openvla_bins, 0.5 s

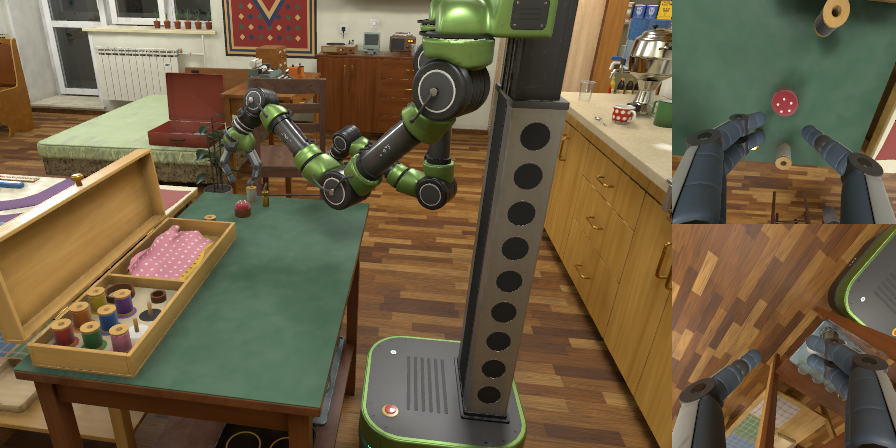R -7 -102 1808, -2 91 42, 56 36 -75, 50, tips 0 -34 146, 12 32 147, -12 33 147. L -274 -132 1472, -1 91 41, -99 -7 13, 39, tips 0 28 145, 12 -28 147, -12 -28 147. Base. Camera 1371, 1 -91 -42

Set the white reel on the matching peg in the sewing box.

128 128 128 128 128 128 101 128 128 128 128 128 128 128 128 128 131 111 181 128 140 133 78 128 128 128 128 128 128 128 128 128 128 128 128
